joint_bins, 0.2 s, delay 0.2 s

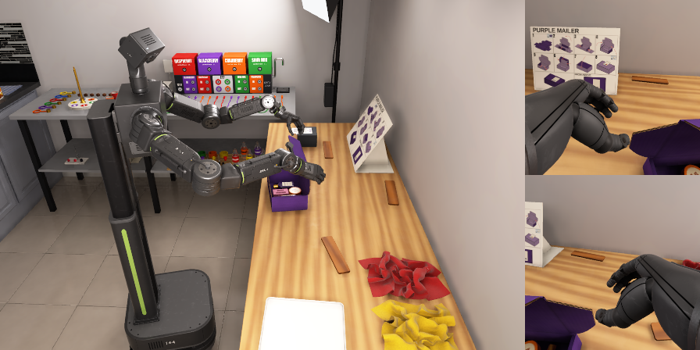R joints 61 52 -64 78 68 -37 61, 679 -271 224, 23 60 -77, 93 -37 0, 35, tips 13 16 104, 18 63 106, 4 63 105, -10 64 103, -23 65 92. L joints 51 14 -20 62 45 -59 31, 721 129 224, 9 -64 -77, -99 -15 1, 35, tips 13 -15 104, 18 -63 105, 4 -63 105, -11 -64 102, -23 -65 91. Torso joints 857. Base. Camera 251 -1585 1037, 15 85 -51, 98 -19 -3

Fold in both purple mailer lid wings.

123 123 127 130 114 131 140 112 128 128 128 128 128 128 128 128 128 128 128 128 128 128 128 122 124 126 130 124 135 129 110 128 128 128 128 128 128 128 128 128 128 128 128 128 128 128 128 128 128 128
